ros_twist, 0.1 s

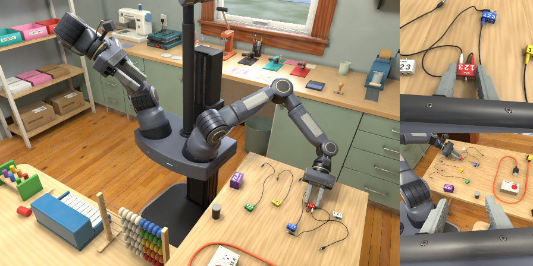R 382 149 492, -39 68 -62, 87 50 0, 55. L 24 654 19, 81 15 -57, 17 -98 -1, 29. Camera 899 762 836, -67 -50 -56, -61 79 2

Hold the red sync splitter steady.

right_twist: {linear: {x: 0.000, y: 0.000, z: 0.000}, angular: {x: 0.00, y: 0.00, z: 0.00}}
right_gripper: {position: 0.055}
left_twist: {linear: {x: 0.000, y: 0.000, z: 0.000}, angular: {x: 0.00, y: 0.00, z: 0.00}}
left_gripper: {position: 0.042}
